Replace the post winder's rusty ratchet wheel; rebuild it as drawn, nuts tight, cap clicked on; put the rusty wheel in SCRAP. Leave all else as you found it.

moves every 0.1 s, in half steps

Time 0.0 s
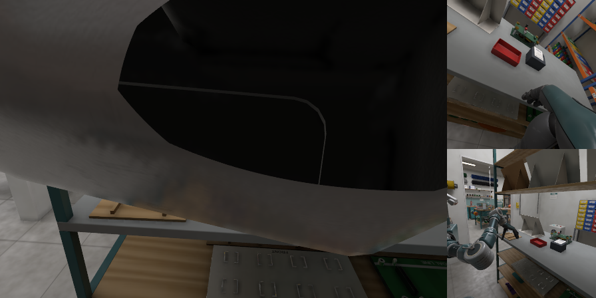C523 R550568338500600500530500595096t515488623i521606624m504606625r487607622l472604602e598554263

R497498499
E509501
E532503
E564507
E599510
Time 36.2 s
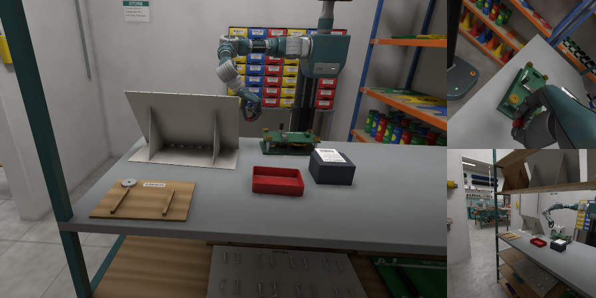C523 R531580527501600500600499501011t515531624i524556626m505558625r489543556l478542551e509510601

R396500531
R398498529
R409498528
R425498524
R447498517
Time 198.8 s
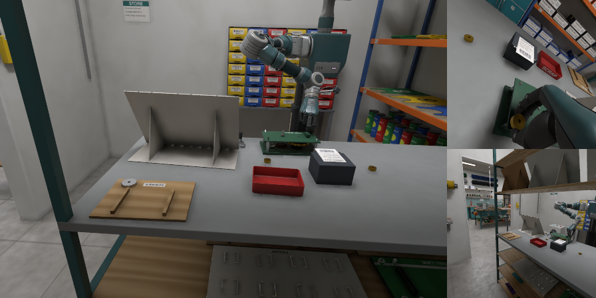C523 R601593529498600501482501402019t516529624i524566626m505560624r490542558l478541553e535506556

R508500500498382498500t500502500m501502501r500499502l501499502
R508500500500384498500t498502499m501504501r500499502
R508500504502388496500r500500502
R504498504498424496500t500502500i500499500r500500501
R500496502496480496500t501501500i500503500m500498499r500500499l500500499e485508525
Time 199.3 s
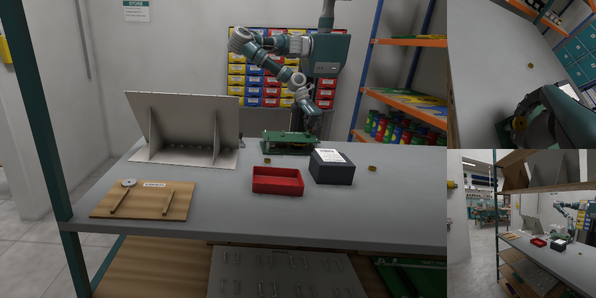C523 R602593529499600500562500422022t515527625i524562625m506564625r490541561l479540555e521502574

R500498502498536498500t500500501i500504500m500499499
R500498502500578500500t499499500i500504501m500501500
R502498500500602500500t499498500i500504501m500501500
R504498500498612500500t500497499i500504500m500501499e545556436
R504500502498614500500t500496500i500505500m500505500r500500502l500500502e566546421
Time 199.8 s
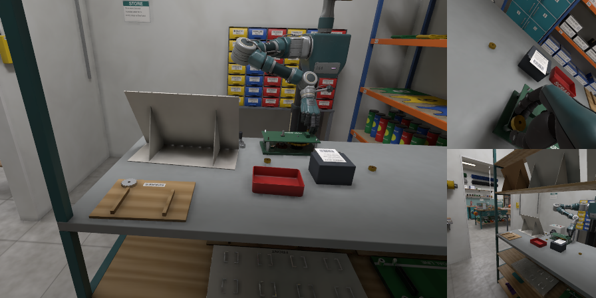C523 R602592529500600500489500401028t515525624i524569626m506566625r490541559l478540554e525514567

R504500502500614500500i500504499r500501503
R502500500500614502500t500498500r500500504e584532424
R496504506502614502500m499504501r500500503l500500502e581514434
R498506506502614500500m499504501e585480436
R502498502500614500500m500501500r500500502l500500502e583448442
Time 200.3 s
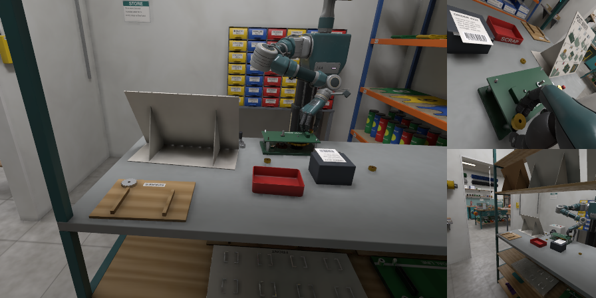C523 R602593529501600500410501456035t515522624i524572625m506572626r490541564l478540557e546518549

R504498500500614502500e574440454
R504496500500614502500l501500502e554452469
R502496500500614500500m500499500r500499501
R500498502500614498500e500510500
R500500502502614498500l500499501
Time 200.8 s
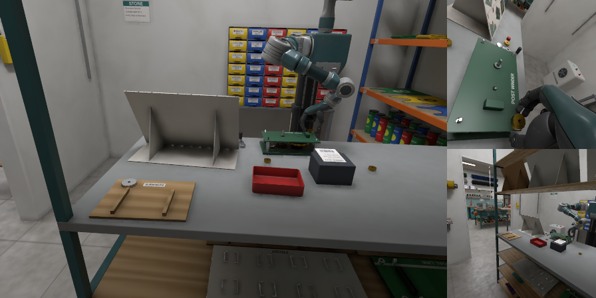C523 R602592529500600499416500554034t515522624i524572625m506571625r490540566l479540559e556511542

R502500502500612498500i500499500
R502500502500612500500
R500500502500612500500
R500500502500612498500
R500500502498612498500
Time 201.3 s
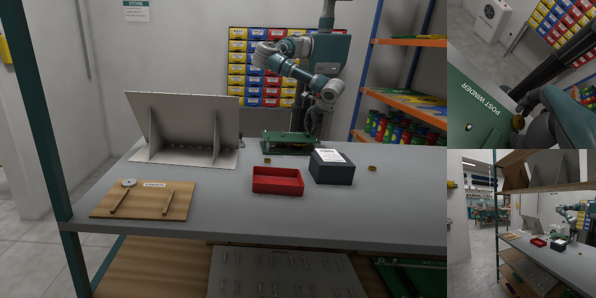C523 R602592529499600500502500600034t515522624i524571625m506571625r490540566l478539560e547516548

R502498502498612498500
R502498502498612498500
R502500502498612498500
R500500500498612500500
R500498502498612500500
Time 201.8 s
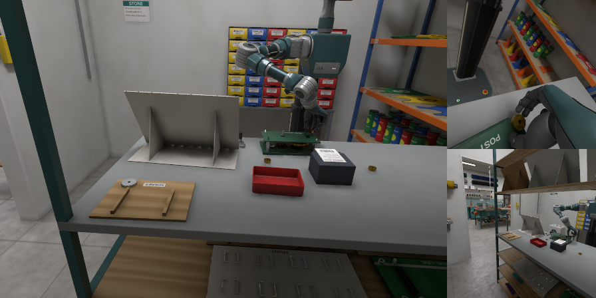C523 R602592529499600501586501551034t515522624i524571625m506571625r490540566l478539560e529518563

R502498502498612498500
R502498502496604498500t500505500i500496500m500495500e453482568
R504498502496588498500e468472548
R504500502496574498500t500505500i500496500m500495500
R504500504498562498500t500504500i500496500m500496500
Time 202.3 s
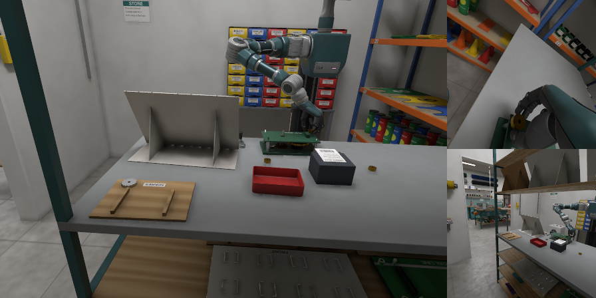C523 R602593529499600500596501472025t515527624i524567625m506566625r490540566l478539560e518513578

R504496504498538498500t501506499i500498500m500497499
Rt502522493i499491497m500490496r500500498l501501498
Rt504535485i498484494m499483492r500500497
Rl501500497
R506498502500494502500t503530488i498486496m499486494r500500497l500500497
